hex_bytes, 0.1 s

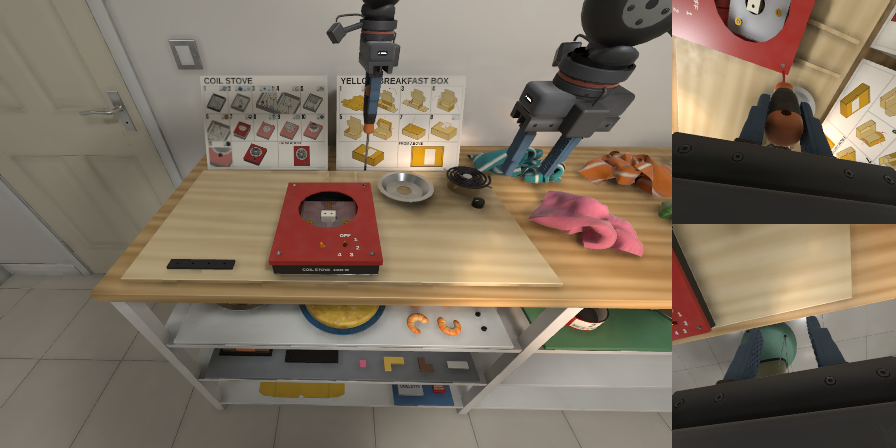R 303 211 378, 0 99 14, 100 0 -2, 50. L 76 193 621, -2 100 -1, -10 0 99, 32. Base. Camera 476, 0 66 75, 100 0 0

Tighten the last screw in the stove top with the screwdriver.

8008008008008008008AF7FA7F4848800800800CAF800800800
